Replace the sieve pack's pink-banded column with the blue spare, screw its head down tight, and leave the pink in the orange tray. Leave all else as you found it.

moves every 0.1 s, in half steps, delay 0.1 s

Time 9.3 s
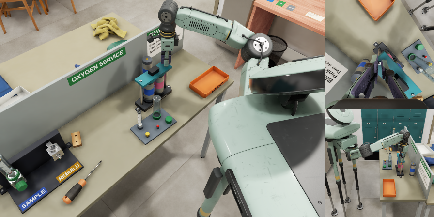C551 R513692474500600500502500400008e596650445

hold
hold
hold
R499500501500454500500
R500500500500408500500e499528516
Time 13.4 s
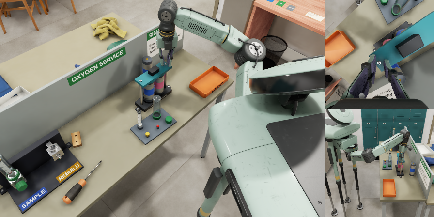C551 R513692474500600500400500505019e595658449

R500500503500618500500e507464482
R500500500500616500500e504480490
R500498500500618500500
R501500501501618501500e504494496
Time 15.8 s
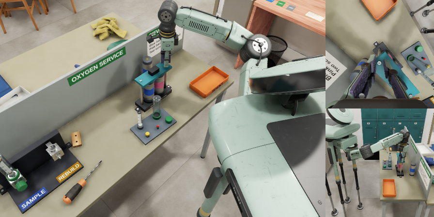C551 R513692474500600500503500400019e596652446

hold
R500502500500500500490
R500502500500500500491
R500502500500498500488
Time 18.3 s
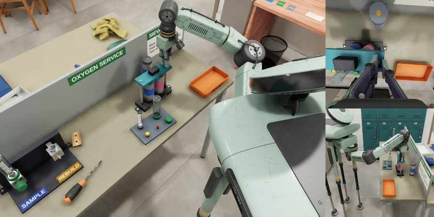C551 R513692475500600500550500586008e594663451

R499500501500382500500e500502500
R499500501500380500500e500498500
R497500500500380500500e499504501
R497500500500382500500e500500500
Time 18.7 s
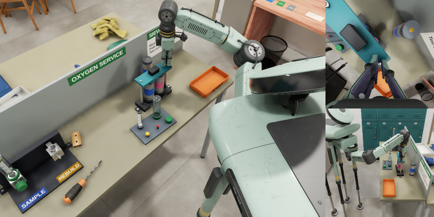C551 R513692475500600500469500595008e594663451

R499500499500382500500e501498499
R500500500500382500500
R500500500500384500500e501498499
R500500500500382500500e501496499
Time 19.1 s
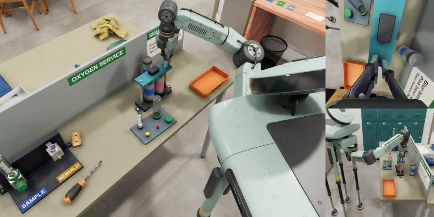C551 R513692475500600500409500542008e594664452

R500500500500380500500e504490496
R500500500500382500500e501496499
R500500500500382500500e499506501
R500500500500386500500e501498499
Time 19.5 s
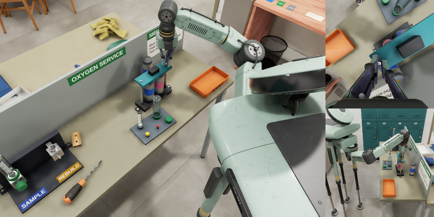C551 R513692474500600500408500461007e594663451

R500500500500410500500e504492496
R500500500500438500512
R500500500500470500500
hold
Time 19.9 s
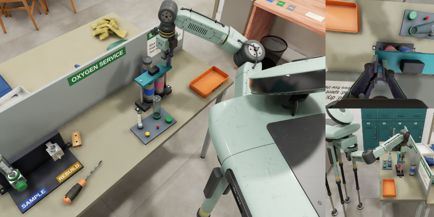C551 R513692474500600500436500423014e594663451

hold
R500500500500508500500
R500498500500546500500e503486494
R499498501500588500500e506474489
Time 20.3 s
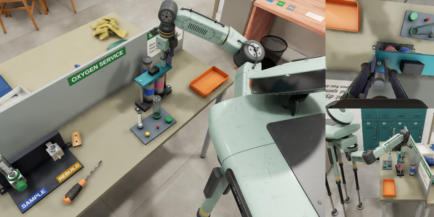C551 R513692474500600500428500431020e594662451

R500498503500614500500
R500498500500620500500e505466483
R500500500500620500500
R500500500500618500500
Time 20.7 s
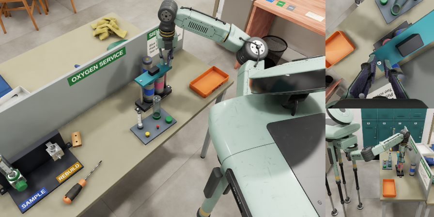C551 R513692475500600500400500504020e595656448

R500500503500620500500e503488494
R500500503500618500500
R501500501500620500500e501502501
R501500501500620500500
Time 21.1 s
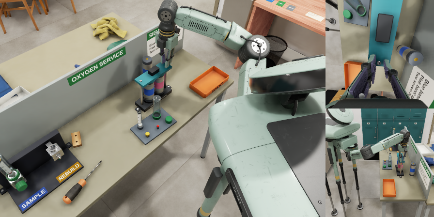C551 R513692475500600500437500578020e596654447

R501500501500616500500e501504501
R500498500500618500500
R501500499500620500500e501504501
R501500499500620500500
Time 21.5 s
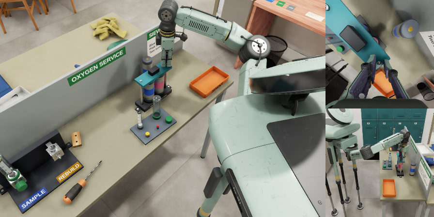C551 R513692475500600500514500599020e596653447

R501502499500618500500e500506503
R500500500500618500500
R500500500500616500500e499508504
R501498499500618500500
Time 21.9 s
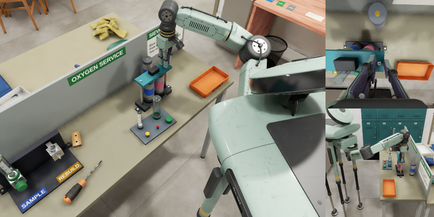C551 R513692475500600500583500556020e596654447

R501500499500618500500e500500500
R500500500500616500500
R499500499500616500500e499502501
R499500499500618500500e499502501
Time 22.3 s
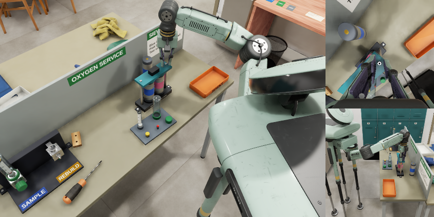C551 R513692475500600500597500476020e596653446

R500502497500618500500e500506503
R500502500500620500500e500500500
R500502500500616500500
R500502500500612500500
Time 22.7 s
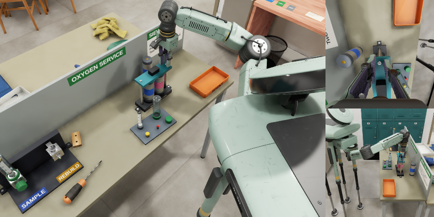C551 R513692475500600500548500412020e596653446

R500502500500590500500
R500502500500560500500e501504501
R500502500499532501500
hold
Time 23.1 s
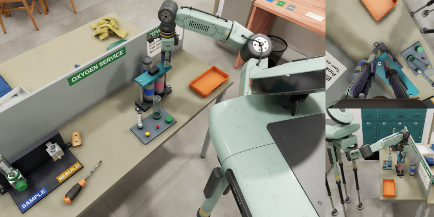C551 R513692474500600500503500400019e596652446

hold
R499502501501498499487
hold
hold
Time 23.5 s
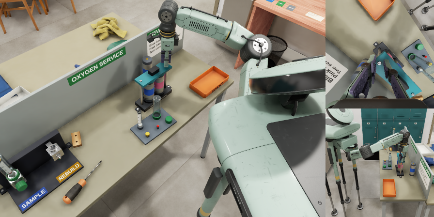C551 R513692474500600500502500400015e596652446

hold
R500500500
hold
hold
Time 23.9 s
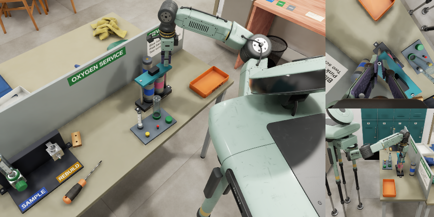C551 R513692474500600500503500400008e596652446

hold
R500500500500454500500
R501500501500408500500
R501500501499386501500e497536520
R501498501499382501500
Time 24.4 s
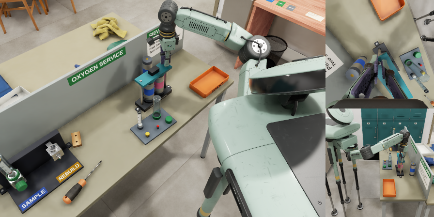C551 R513692474500600500542500409008e596657448

R500498503500380500500
R500498503500380500500e492530514
R500498503500382500500e496518507
R500498503500382500500e501500499
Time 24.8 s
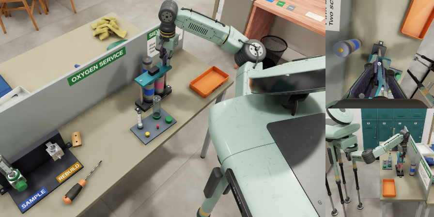C551 R513692474500600500595500469008e595663451

R499498501500380500500e499504501
R499498501500382500500e501498499
R499498501500380500500e499496499
R499498501500384500500
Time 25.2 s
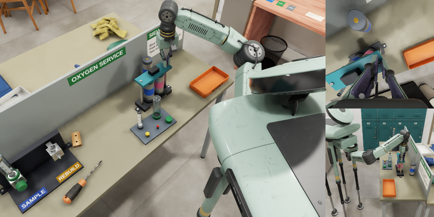C551 R513692475500600500587500550008e594662451

R499498501500382500500e501498499
R499498501500380500500e501496499
R499498501501380501500e501490496
R499498501500382500500e500496497
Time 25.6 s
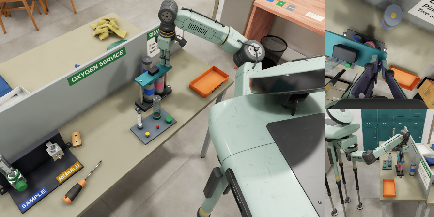C551 R513692475500600500521500598008e594663451

R499498501500382500500e496502501
R499498501500384500500e500498500
R499498501500380500500e500500500
R499498501501382501500e499502501
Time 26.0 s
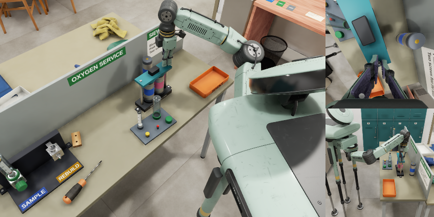C551 R513692475500600500441500581008e594663451

R500498500500384500500e501498499
R500498500500384500500e500500500
R500500500500382500500e504492496
R500500500500382503500e503500500
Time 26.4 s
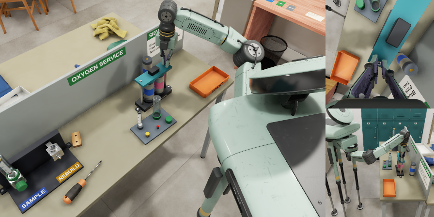C551 R513692475501600500401501512008e594663451

R500500500501380501500e501502501
R500500500500388500500e501496499
R500500500500412500500
R500500500500442500511e500500500
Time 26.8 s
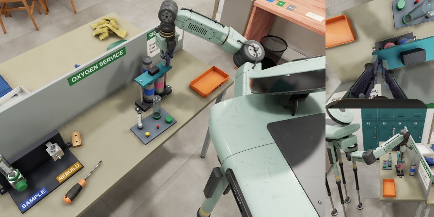C551 R513692474500600500423500437008e594663451

R499500501500470500500
R499500501
R500500500500498500500
R501500499500508500500
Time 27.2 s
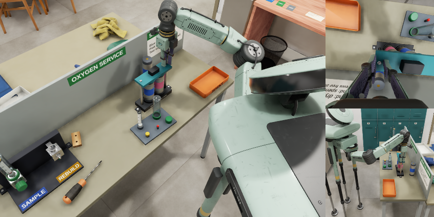C551 R513692475500600500436500423019e594663451

R500500500500546500500
R499500501500590500500e506476489
R499498501500614500500
R500498500500618500500e507464482
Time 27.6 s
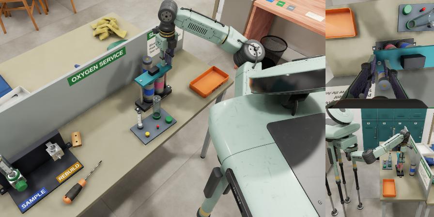C551 R513692475500600500411500455019e595659450

R500500500500616500500
R501500501500618500500e505466483
R500498503500620500500e504486493
R501500501500616500500
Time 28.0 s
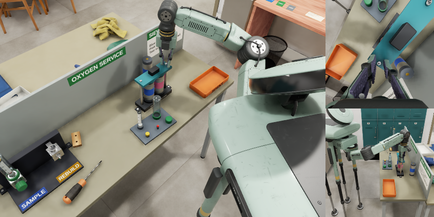C551 R513692475500600500407500536019e596654447

R500500500500618500500e500506503
R501500501500618500500
R500500500500620500500e500500500
R501500501500620500500
